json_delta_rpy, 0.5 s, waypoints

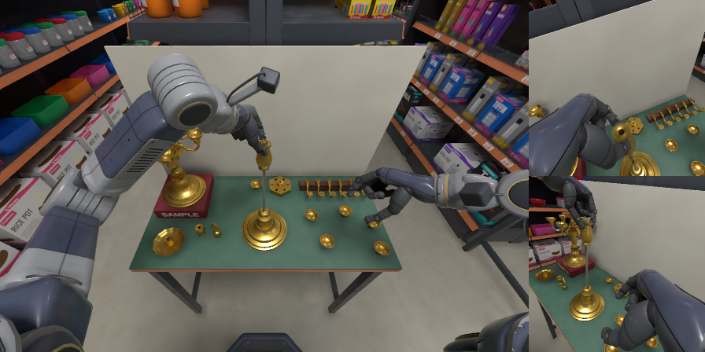R 383 -213 291, -6 53 -85, 90 39 18, 32, tips 15 14 124, 15 79 125, 6 44 74, -10 40 66, -21 39 59. L 489 4 369, 3 -39 -92, -100 0 -3, 8, tips 20 -30 123, 19 -61 124, 6 -45 63, -10 -43 56, -22 -41 51. Base. Head 0 47. Camera 113 -1 674, 68 0 -73, 0 -100 0

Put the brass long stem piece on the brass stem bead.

{"right": {"position": {"x": 0.1, "y": 0.0, "z": 0.0}, "grip": 0.34, "thumb": {"thumb_x": -0.1, "thumb_y": 0.2, "thumb_z": 0.0}, "index": {"index_x": 0.0, "index_y": 0.2, "index_z": 0.0}, "middle": {"middle_x": 0.0, "middle_y": -0.4, "middle_z": -0.4}, "ring": {"ring_x": 0.0, "ring_y": 0.1, "ring_z": 0.1}, "little": {"little_x": 0.3, "little_y": -0.1, "little_z": 0.0}}, "left": {"position": {"x": 0.6, "y": 0.8, "z": -132.7}, "rotation": {"roll": 0.0, "pitch": -0.1, "yaw": 0.0}, "grip": 0.00, "thumb": {"thumb_x": 2.1, "thumb_y": -26.3, "thumb_z": -10.3}, "index": {"index_x": 1.0, "index_y": 23.8, "index_z": -10.2}, "middle": {"middle_x": 0.0, "middle_y": 0.0, "middle_z": -0.1}, "ring": {"ring_x": -0.2, "ring_y": -0.3, "ring_z": -0.2}, "little": {"little_x": 0.5, "little_y": 0.3, "little_z": 0.7}}}
